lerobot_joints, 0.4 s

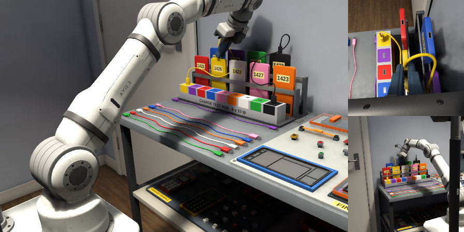R joints 0 44 45 34 89 -85, 742 127 957, 4 56 -82, 100 -8 -1, 6. Torso joints 266. Base. Camera -181 -621 1152, 63 70 -34, 72 -69 -7
{"j1.pos": -0.1, "j2.pos": 43.8, "j3.pos": 45.3, "j4.pos": 34.4, "j5.pos": 88.6, "j6.pos": -85.2, "grip.pos": 5, "t1.pos": 265.5, "forward.pos": 0.0, "left.pos": 0.0, "turn_left.pos": 0.0}

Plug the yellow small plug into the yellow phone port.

{"j1.pos": -0.1, "j2.pos": 43.9, "j3.pos": 45.0, "j4.pos": 34.5, "j5.pos": 88.7, "j6.pos": -85.2, "grip.pos": 25, "t1.pos": 265.7, "forward.pos": 0.1, "left.pos": 0.0, "turn_left.pos": 0.0}
